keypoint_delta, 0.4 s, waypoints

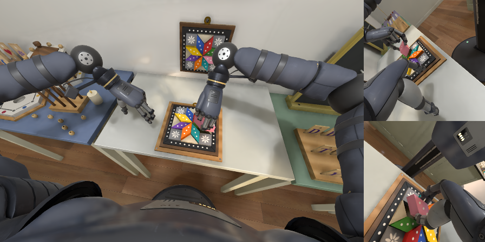R 90 397 268, -14 99 3, -23 0 -97, 30, tips 16 22 124, 24 66 126, 6 67 125, -10 43 56, -22 42 51. L -170 394 295, 0 100 0, -95 0 32, 95, tips 15 8 124, 24 -102 126, 7 -102 125, -10 -41 66, -22 -40 59. Base. Camera 491, 0 83 56, 100 0 0

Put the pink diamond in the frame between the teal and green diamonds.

R499503501498500484506500512t502514497i499492498m500495498r500500500l501499501 L501499500495500501503501498t500500500i500500500m500500500r500500500l500500500 B500500500
